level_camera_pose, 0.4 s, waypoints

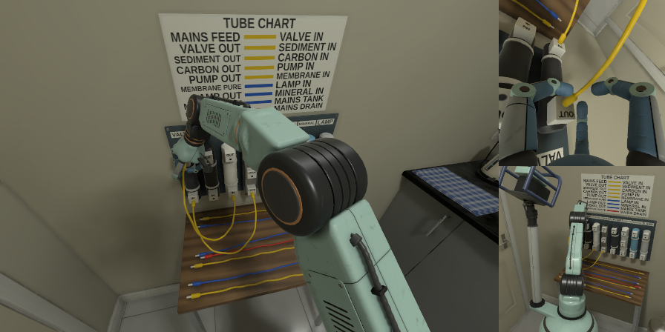R -231 388 504, -46 88 14, -85 -39 -36, 28, tips 0 -22 132, 21 11 132, -17 10 132. Base. Head -8 36. Camera 1547, 0 59 81, 100 0 0
R442597376454588514415461464028t500500500i500500500m500500500 B500500500 E500500

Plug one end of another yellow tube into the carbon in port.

R442597376454588514415461464026t500501500i498499501m499500499
